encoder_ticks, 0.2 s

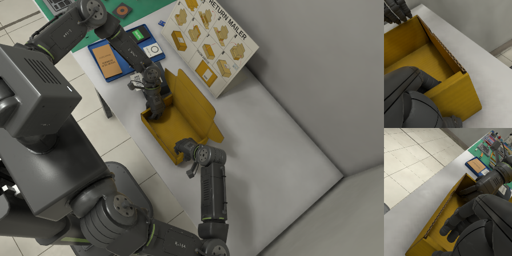R joints 36 49 -61 109 85 -63 -47, 375 -117 844, -9 -1 -100, -5 100 0, 20, tips 13 22 105, 18 55 105, 3 55 105, -10 55 102, -23 56 91. L joints 81 33 -131 88 -42 33 110, 388 111 771, -27 8 -96, 4 100 7, 4, tips 13 -30 104, 20 -46 104, 4 -46 104, -10 -45 102, -23 -46 92. Torso joints 761. Base. Camera 121 -323 1934, 30 23 -93, 79 -60 11
2462,2607,1354,3291,3013,1329,1511,20,13,22,105,18,55,105,3,55,105,-10,55,102,-23,56,91,2964,2420,553,3051,1569,2421,3294,4,13,-30,104,20,-46,104,4,-46,104,-10,-45,102,-23,-46,92,761,0,0,2048

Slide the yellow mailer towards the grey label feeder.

2501,2649,1411,3315,3106,1290,1594,40,13,11,105,18,67,105,3,67,105,-10,65,102,-23,70,91,2941,2421,571,3034,1557,2432,3298,0,17,-60,89,17,-32,98,4,-41,102,-10,-41,100,-23,-46,92,760,0,0,2048
